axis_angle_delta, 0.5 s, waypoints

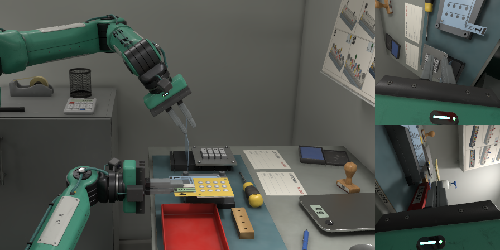R 572 -59 73, 100 0 0, 0 0 100, 0. L 609 124 155, 55 2 -83, -83 -1 -55, 16. Base. Camera 485 -1105 559, 10 95 -31, 100 -9 3

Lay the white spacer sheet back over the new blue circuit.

right position: -0.1 3.6 -0.2; rotation: 0.20 -0.80 0.57 0.2
left position: 6.1 4.7 0.8; rotation: -0.22 0.68 0.70 38.2
base: 0.0 0.0 0.0
